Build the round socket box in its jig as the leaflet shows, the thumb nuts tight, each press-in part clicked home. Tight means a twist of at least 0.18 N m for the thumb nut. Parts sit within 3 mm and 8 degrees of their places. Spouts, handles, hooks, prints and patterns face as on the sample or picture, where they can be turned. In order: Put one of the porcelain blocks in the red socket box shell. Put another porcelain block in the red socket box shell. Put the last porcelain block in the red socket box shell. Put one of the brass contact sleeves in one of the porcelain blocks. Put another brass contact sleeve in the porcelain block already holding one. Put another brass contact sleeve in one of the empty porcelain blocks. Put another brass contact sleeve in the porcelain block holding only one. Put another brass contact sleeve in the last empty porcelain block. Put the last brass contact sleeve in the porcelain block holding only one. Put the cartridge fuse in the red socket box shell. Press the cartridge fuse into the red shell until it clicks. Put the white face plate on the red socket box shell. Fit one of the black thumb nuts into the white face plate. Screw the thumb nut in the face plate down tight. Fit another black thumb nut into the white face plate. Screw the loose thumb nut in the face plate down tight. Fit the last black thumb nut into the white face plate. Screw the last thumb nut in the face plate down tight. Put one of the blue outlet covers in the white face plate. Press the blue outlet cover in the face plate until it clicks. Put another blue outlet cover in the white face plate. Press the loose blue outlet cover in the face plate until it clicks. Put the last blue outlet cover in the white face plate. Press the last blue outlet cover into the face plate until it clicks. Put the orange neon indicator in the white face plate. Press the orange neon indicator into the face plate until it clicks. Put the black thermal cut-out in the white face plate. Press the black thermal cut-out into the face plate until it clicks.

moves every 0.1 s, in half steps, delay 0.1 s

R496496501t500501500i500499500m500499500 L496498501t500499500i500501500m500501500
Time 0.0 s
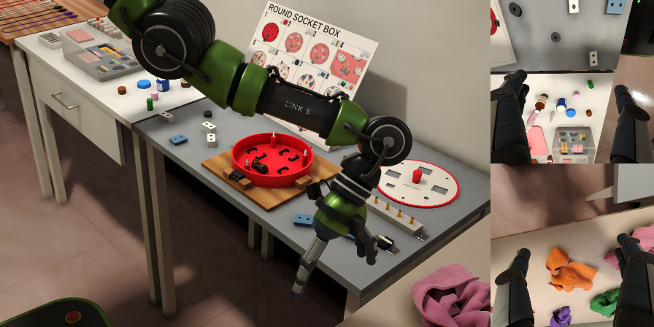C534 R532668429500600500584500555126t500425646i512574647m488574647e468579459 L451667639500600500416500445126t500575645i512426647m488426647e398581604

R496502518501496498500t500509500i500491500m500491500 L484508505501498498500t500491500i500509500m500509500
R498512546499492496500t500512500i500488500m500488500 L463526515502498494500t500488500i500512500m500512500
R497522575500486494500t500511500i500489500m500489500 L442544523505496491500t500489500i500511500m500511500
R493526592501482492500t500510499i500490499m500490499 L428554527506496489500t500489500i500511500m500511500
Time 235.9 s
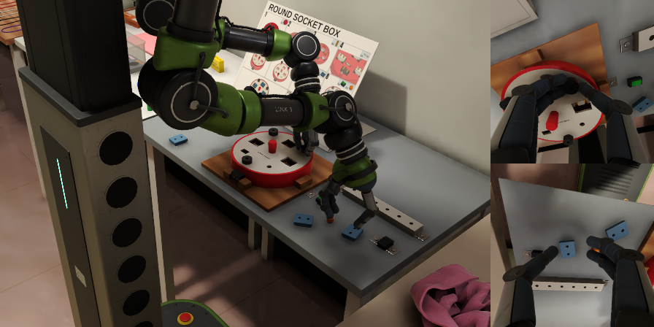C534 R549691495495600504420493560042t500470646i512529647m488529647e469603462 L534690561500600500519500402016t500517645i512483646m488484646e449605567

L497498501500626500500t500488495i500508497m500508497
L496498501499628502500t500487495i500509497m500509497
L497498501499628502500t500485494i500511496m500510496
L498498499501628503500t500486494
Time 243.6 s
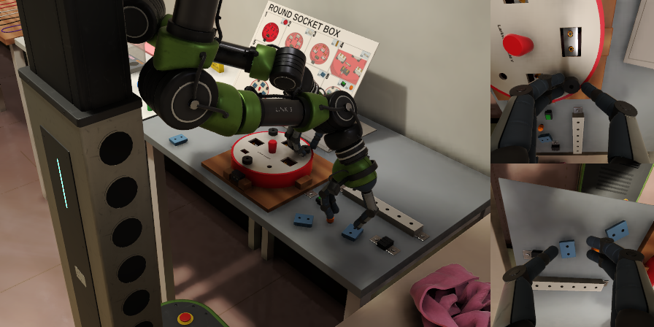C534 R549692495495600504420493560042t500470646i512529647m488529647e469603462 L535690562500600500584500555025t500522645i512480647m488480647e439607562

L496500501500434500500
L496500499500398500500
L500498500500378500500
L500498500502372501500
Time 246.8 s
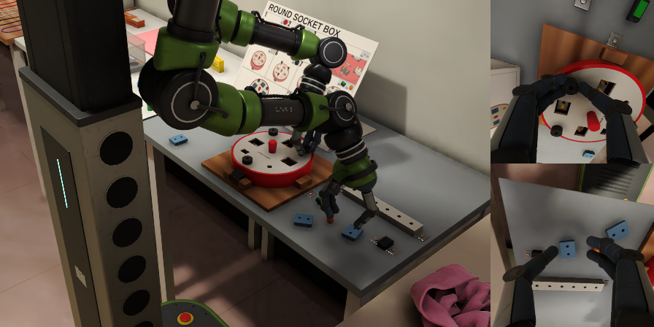C534 R549692495495600504420493560042t500470646i512529647m488529647e469603462 L534690562501600500430501429016t500517645i512484647m488484646e468598567

L497496501499630502500m500511496
L498496499500628500500
L498496499502628501500
L498498499502628501500
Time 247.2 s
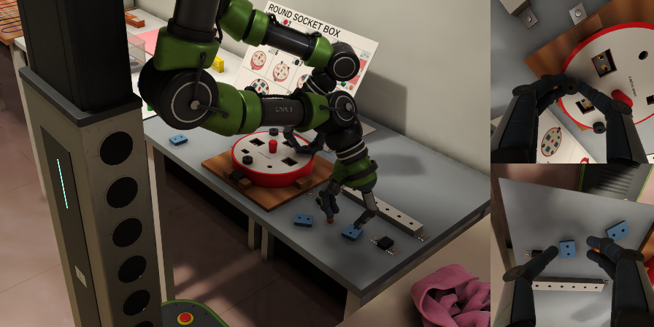C534 R549692495495600504420493560042t500470646i512529647m488529647e469603462 L534690562501600499400501501015t500516645i512484647m488484646e475594563

L497498501502628501500
L497498501502628501500
L497498501503628499500
L497498501503628499500
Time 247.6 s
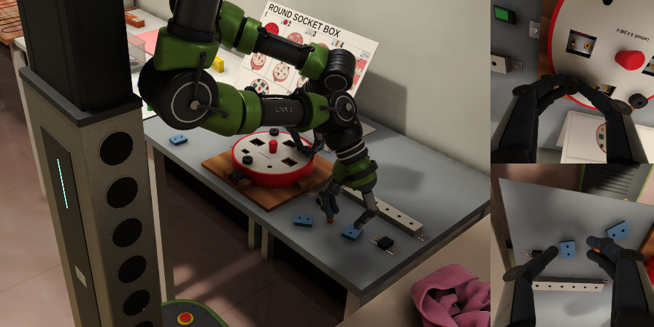C534 R549692494495600504420493560042t500470646i512529647m488529647e469603462 L534691562500600499431501573015t500516645i512483647m488484646e469597559

L497498501501628498500
L497498501501628498500
L498498499501628498500
L498498499501628498500
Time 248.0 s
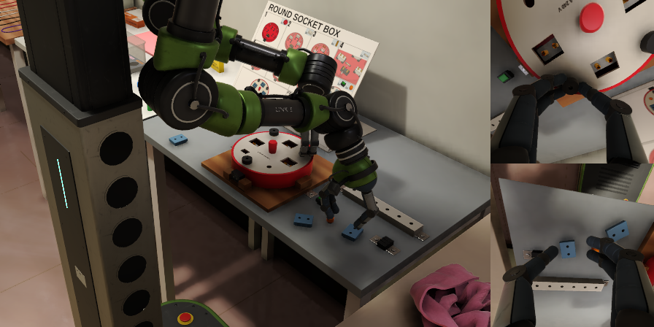C534 R549692494495600505420493560042t500470646i512529647m488529647e469603462 L535691562500600499505501600015t500516645i512483647m488484646e455603559

L498498499501628498500
L497496501501608496500t500493497i500506498m500506498
L497496501501574496500t500501500i500501500m500501500
L497496501501514496500t500501500i500498500m500499500
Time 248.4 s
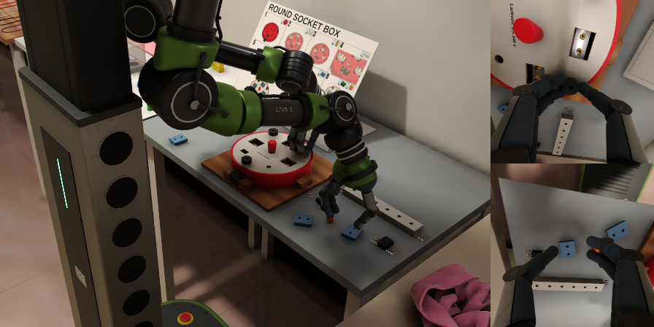C534 R549692495495600504420493560042t500470646i512529647m488529647e469603462 L535691562499600500573501568016t500516645i512483647m488484646e442607561

L496498499499450497500t500502500i500497500m500497500
L496498499498402499500t500502500i500496500m500496500
L498498499500378500500t500504500i500495500m500495500
L498498499500372500500t500504500i500496500
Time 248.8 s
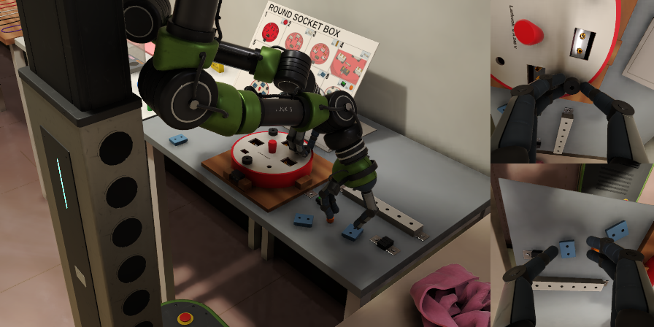C534 R549691495495600504420493560042t500470646i512529647m488529647e469603462 L534690562500600499561501579022t500521646i512481647m488481646e443606561

L498498499502372501500
L498498499500372500500
L497498501502372501500m500499500
L497498501499372502500
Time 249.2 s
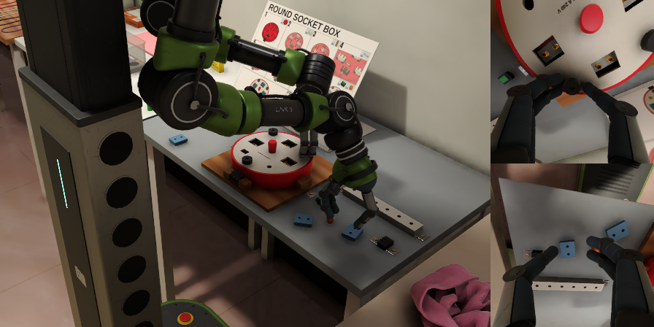C534 R549692495495600504420493560042t500470646i512529647m488529647e469603462 L534690562501600500486501599030t500524646i512477647m488478647e457602558

L498498499499374502500
L498498499499374502500
L496498499499372502500
L496496501500372500500
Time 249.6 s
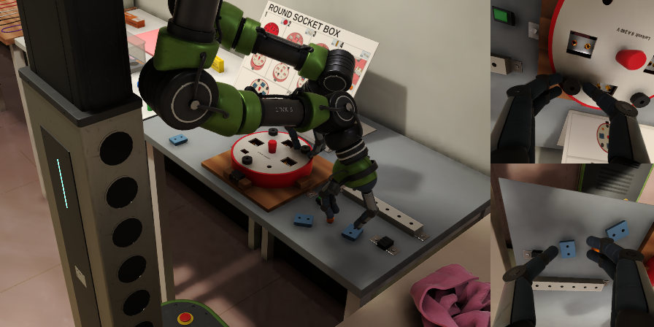C534 R549692495495600504420493560042t500470646i512529647m488529647e469603462 L534691562501600500419501559030t500525646i512477647m488477647e471596559

L497498501500372500500
L497498501500374500500
L498498499498374499500
L496498499498374499500
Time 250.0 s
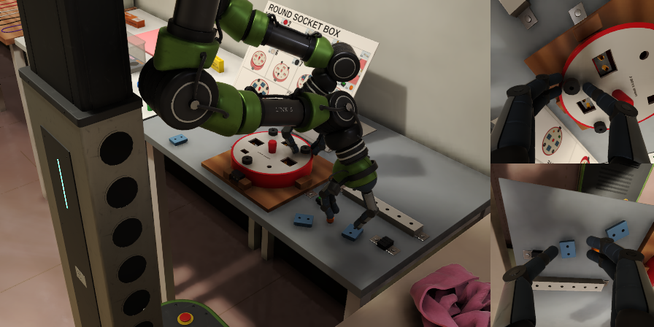C534 R549692494495600505420493560042t500470646i512529647m488529647e469603462 L534690562501600501402501483030t500525646i512477647m488477647e475594564

L496498499498372499500
L498498499497372501500
L498500499498372499500
L498500499498372499500
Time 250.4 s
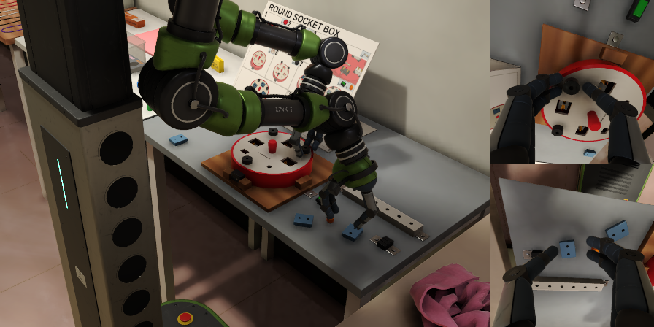C534 R549692495495600505420493560042t500470646i512529647m488529647e468603462 L534690561500600501444501417030t500525646i512477647m488477647e466599568

L496500499500374500500
L498498499498394499500t500495500i500506500m500505500
L498498499499428497500
L498498499501462498500t500495500i500506500m500505500
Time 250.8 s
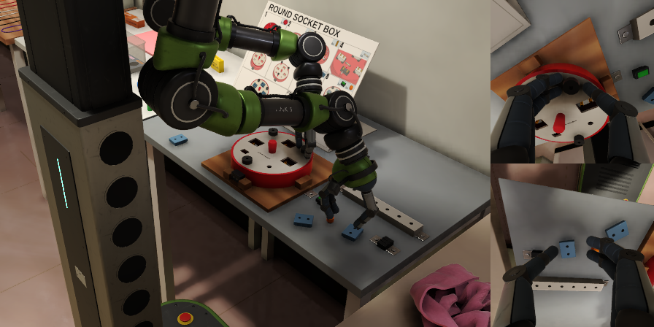C534 R549691495495600504420493560042t500470646i512529647m488529647e469603462 L535690561499600500517500402029t500524646i512478647m488478647e452604567

Lt500495500i500506500m500505500
L498500499500496500500t500495500i500501500m500505500
Lt500499500m500502500
Lt500495498i500506498m500504499
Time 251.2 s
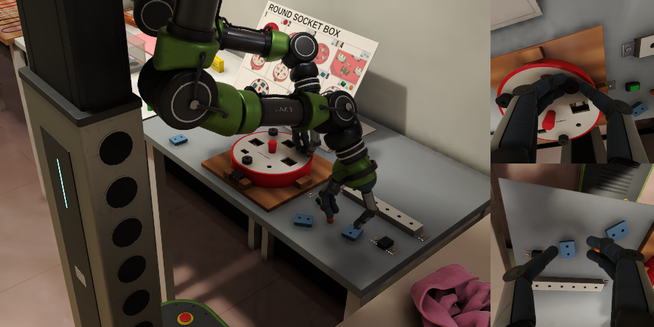C534 R549692495495600504420493560042t500470646i512529647m488529647e469603462 L535690561500600500534500406019t500518646i512483647m488482647e448605567

Lt500490496i500510497m500507497
L498500499500524500500t500484493i500514495m500512495
L497500501500566500500t500479490i500518493m500516493
L497498501500604500500t500479490i500518492
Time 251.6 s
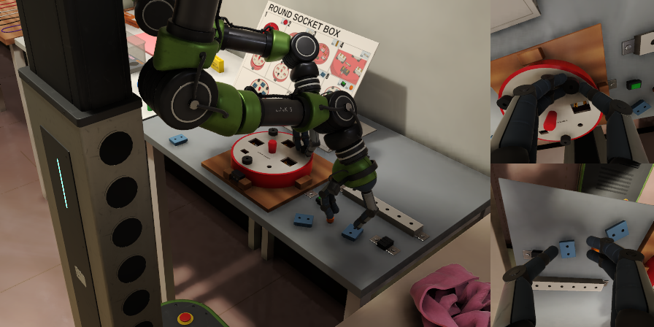C534 R549691495495600504420493560042t500470646i512529647m488529647e469603462 L534690561500600500526500403016t500517645i512484647m488484646e449605567

L497498501500622500500t500478489i500520491m500517493
L498498499500628500500t500475487i500522490m500518492
L498498499500628500500t500473485i500524489m500521491
L498496499500628500500t500472484i500525488m500522490
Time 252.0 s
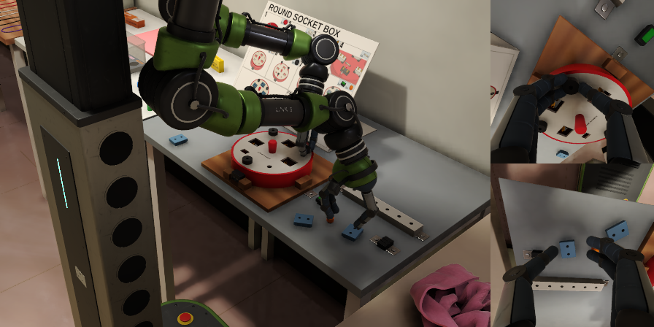C534 R549692495495600504420493560042t500470646i512529647m488529647e469603462 L534691561501600500453501412014t500516644i512484646m488485646e462601568

L497496501499628502500t500472485
L498496499501628503500
L498496499501628503500
L498496499502628501500
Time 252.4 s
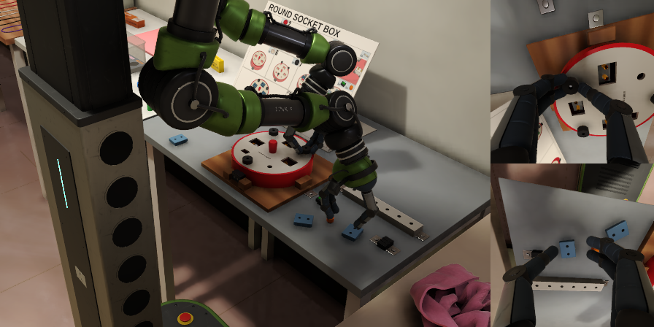C534 R549692495495600504420493560042t500470646i512529647m488529647e469603462 L534691562501600500404501472014t500516644i512484646m488485646e473595565

L498496499502630501500
L497498501502628501500
L497498501502628501500
L497496501502628501500
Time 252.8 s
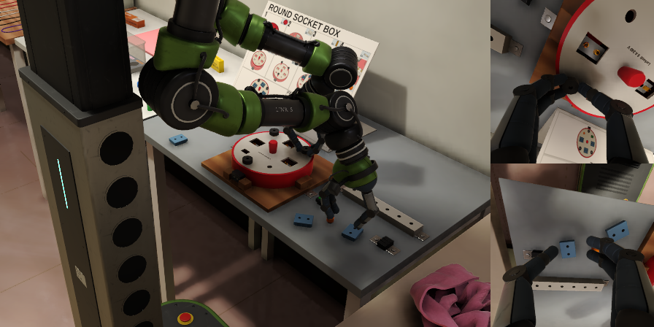C534 R549692494495600504420493560042t500470646i512529647m488529647e468603462 L534691562501600500413501549014t500516644i512484646m488485646e473595560

L497496501502628501500
L497498501502628501500
L498498499502628501500
L496498499501628498500
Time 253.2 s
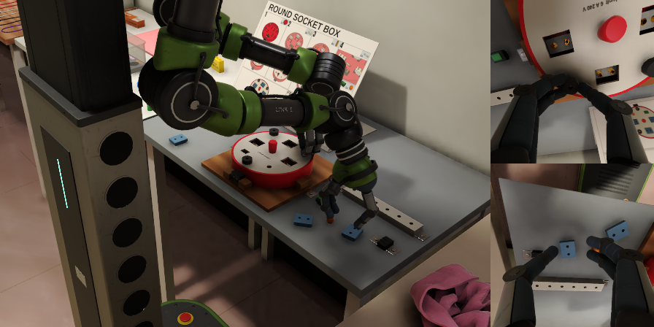C534 R549692494495600505420493560042t500470646i512529647m488529647e469603462 L535691562500600499475501597014t500516644i512484646m488485646e462600558

L498498499501628498500
L498498499501628498500
L498498499501628498500
L498496499501608498500t500485494i500514495m500511496
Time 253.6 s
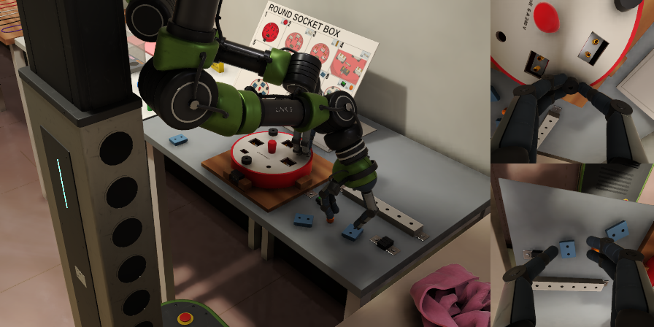C534 R549692494495600505420493560042t500470646i512529647m488529647e469603462 L535691562499600500553501585014t500516644i512484646m488485646e447605560

L497496501501572496500t500499500i500501500m500501500
L497498501499514497500t500501500i500499500m500499500
L496500501499450497500t500502500i500497500m500498500
L496500499498404499500t500502499i500496499m500497499
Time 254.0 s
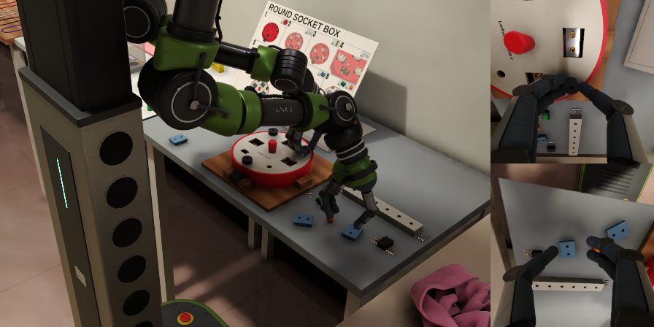C534 R549691495495600504420493560042t500470646i512529647m488529647e469603462 L535690562500600500574500567019t500519645i512483647m488483646e441607561

L496498499500382500500t500504500i500494500m500495500
L498498499500376500500t500505500i500495500m500495500
L498498499500374500500
L498498499500374500500t500502501m500498501
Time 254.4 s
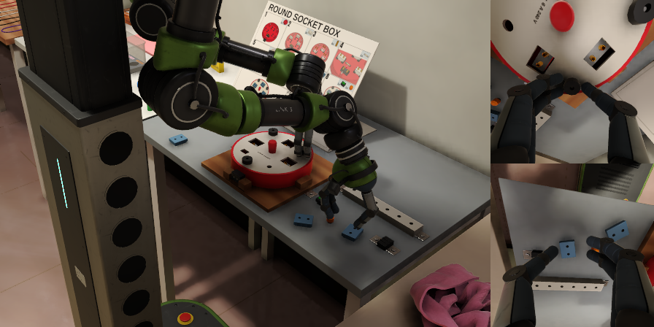C534 R549692495495600504420493560042t500470646i512529647m488529647e469603462 L534691562500600500518500598028t500523645i512478647m488479646e450605559

L497498501502376501500
L498498499502376501500
L498498499499376502500
L496496499499376502500
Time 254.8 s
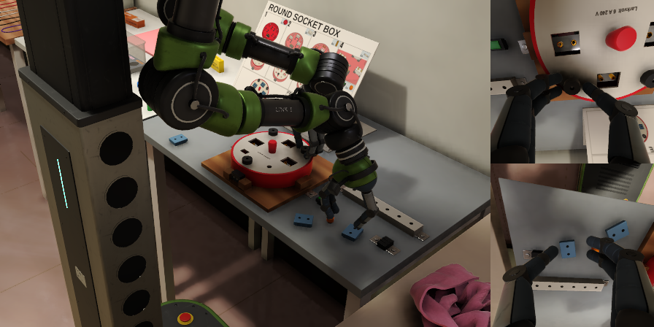C534 R549692495495600504420493560042t500470646i512529647m488529647e469603462 L534691562501600500443500582030t500525646i512477647m488477647e464599558

L496496501499376502500
L496498501500376500500
L497498501500376500500
L498498499500376500500
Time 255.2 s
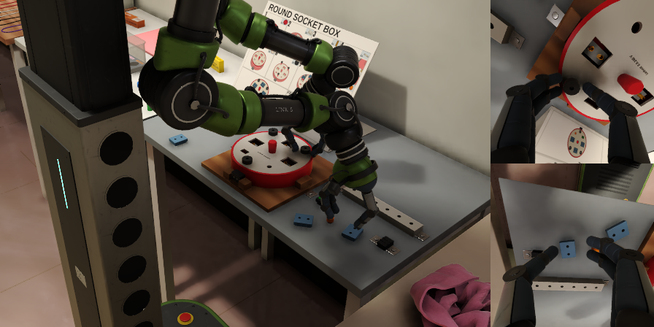C534 R549692494495600504420493560042t500470646i512529647m488529647e469603462 L534691561500600500402500519030t500525646i512477647m488477647e474594561

L498498499498376499500
L498498499498376499500
L496498501498376499500
L498498499498376499500
